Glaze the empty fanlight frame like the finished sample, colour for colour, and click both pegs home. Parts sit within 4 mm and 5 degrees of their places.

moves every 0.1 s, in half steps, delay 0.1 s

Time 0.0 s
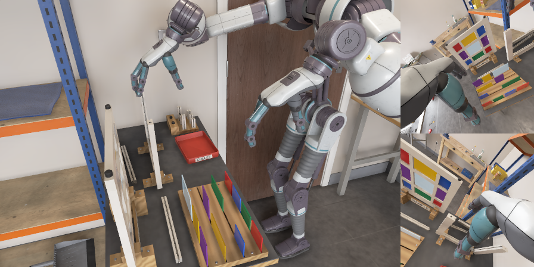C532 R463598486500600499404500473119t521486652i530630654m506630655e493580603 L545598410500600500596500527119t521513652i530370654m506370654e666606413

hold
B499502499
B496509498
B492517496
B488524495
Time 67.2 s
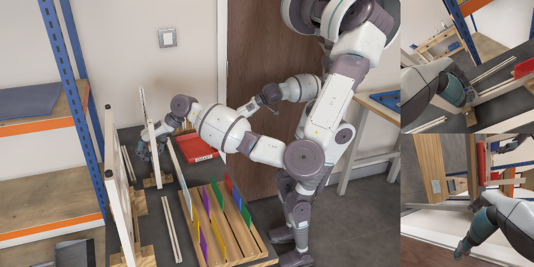C532 R542699605456568558421502438119t521486652i530630654m506630654e694644621 L448670490489599508596508528018t529460653i530427655m506416654e573637428

hold
hold
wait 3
Lt507511500i500491500
Lt511517499
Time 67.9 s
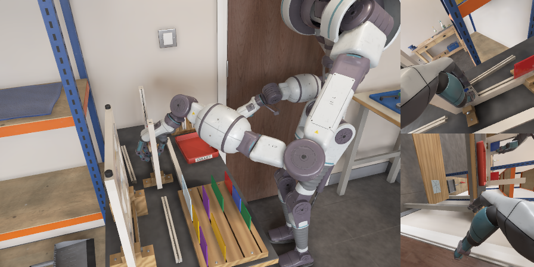C532 R542699605456568558421502438119t521486652i530630654m506630654e694644621 L448670490490599508596507527019t530460653i530426655m506416654e573636428

Lt513518498
Lt503510500i500492500
Lt494498501i500497499
Lt490493502i500499500
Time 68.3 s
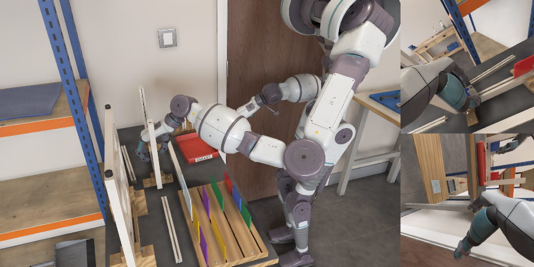C532 R542699605456568558421502438119t521486652i530630654m506630654e694645621 L448670490490599508596507527040t538476652i530416655m506416654e573636428

Li500501500
hold
hold
Lt499499500
hold
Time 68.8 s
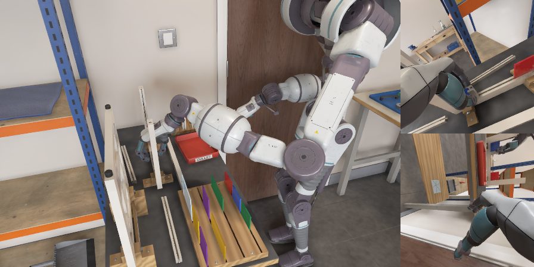C532 R542699605456568558421502438119t521486652i530630654m506630654e694645621 L448670490490599508596507527033t530469653i530416655m506416654e573636428

Lt499500500
L500498500
L500484500
L500466502
L502448512
L505442526
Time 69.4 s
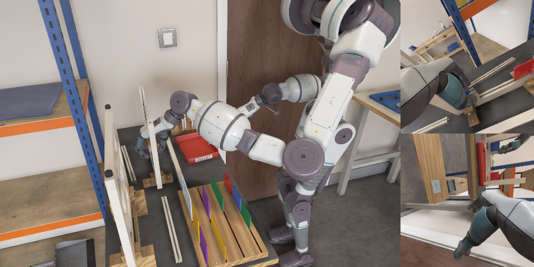C532 R542699605456568558421502438119t521486652i530630654m506630654e694645621 L448664491490599508596508527033t530469653i530416655m506416654e572635428

L511450554498500500500e470494519
L518464580e465502537
L524482599498500498500e465512551
L524488605498500498500
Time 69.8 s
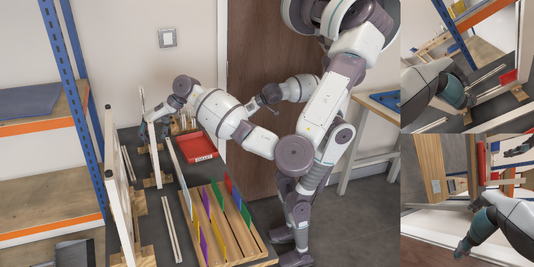C532 R542699605456568558421502438119t521486652i530630654m506630654e694645621 L452655507490599507596508527033t530469653i530416655m506416654e565636435

L526502607
L524504607
L524508607498500498500e473516569
L524508605e473512571
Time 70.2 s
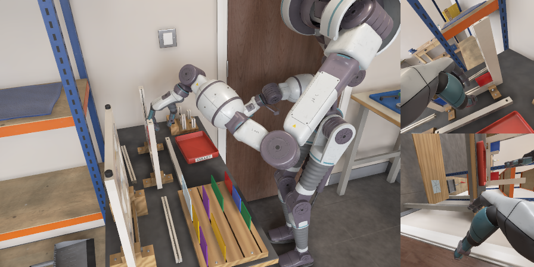C532 R542699605456568558421502438119t521486652i530630654m506630654e694645621 L457656530491599506596507527033t530469653i530416655m506416654e559640450

L524508605e476512574
L526508607e478512578
L526508607498500498500e480510580
L526510605e482510582
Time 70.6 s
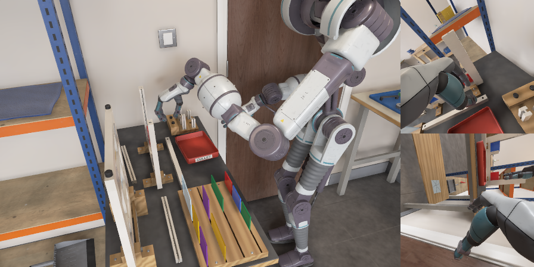C532 R542699605456568558421502438119t521486652i530630654m506630654e694645621 L462658552492600505596506527033t530469653i530416655m506416654e554643466

L526516605e488510580
L528526603e494512578
L526528601e498510576
L526534597e502510574
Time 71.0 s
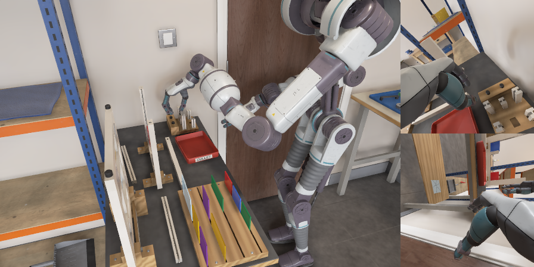C532 R542699605456568558421502438119t521486652i530630654m506630654e694645621 L468663575493600504596506527033t530469653i530416655m506416654e552645483

L524542583
L519546562
L511546534
L504536512
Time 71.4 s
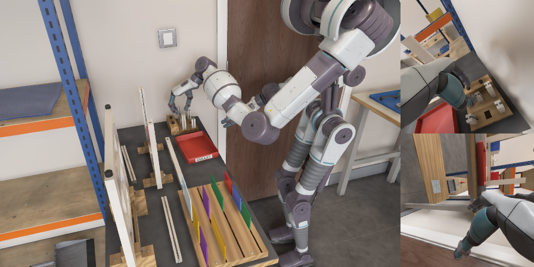C532 R542699605456568558421502438119t521486652i530630654m506630654e694645621 L471672589493600504596506527033t530469653i530416655m506416654e554647494

L500524500
L500512498
hold
hold
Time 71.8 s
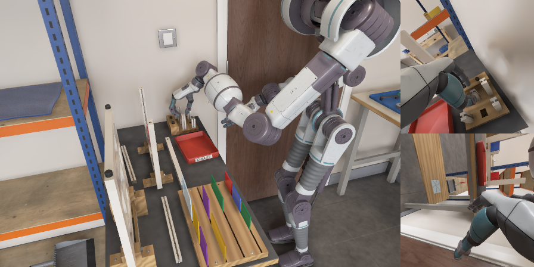C532 R542699605456568558421502438119t521486652i530630654m506630654e694645621 L471676589492600504596506527033t530469653i530416655m506416654e556648494

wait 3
L498508500498502500500
L498516500
L500524500e500502496
L500526500
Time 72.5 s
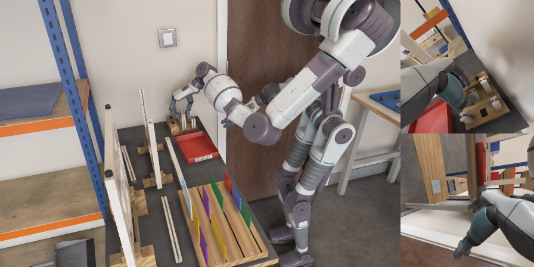C532 R542699605456568558421502438119t521486652i530630654m506630654e694644621 L471678589493600503596506526033t530469653i530416655m506416654e556648494

L500524500
L500518500
L500510500
L500504500
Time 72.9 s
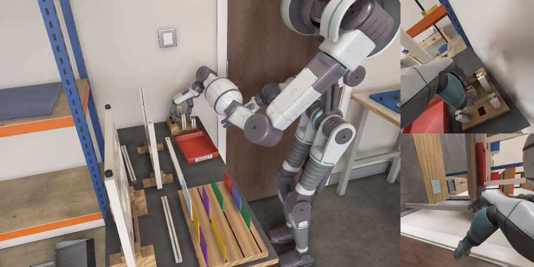C532 R542699605456568558421502438119t521486652i530630654m506630654e694644621 L471683588493600503596506526033t530469653i530416655m506416654e557649493

hold
hold
Lt500491500i501509500
Li501510499
Li500511499
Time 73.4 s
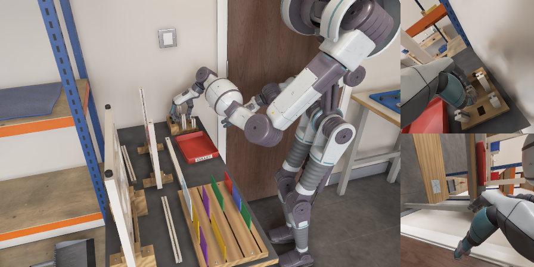C532 R542699605456568558421502438119t521486652i530630654m506630654e694644621 L471683588493600504596506526024t530463654i531423655m506416654e557649493

Li499513497
Lt499496500i499512497
Lt499493500i499513497
Lt499489498i500513496
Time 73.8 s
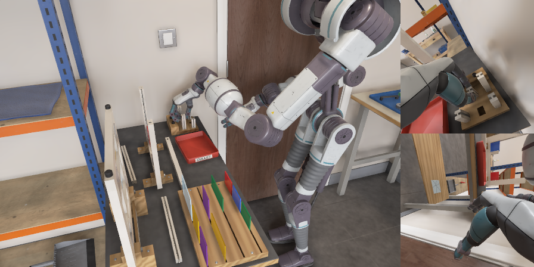C532 R542699605456568558421502438119t521486652i530630654m506630654e694644621 L471683588492600504596506526022t529465655i530430654m506416654e557649493

Lt499484497i500515495
Lt500480494i499518492
Lt503479494
hold
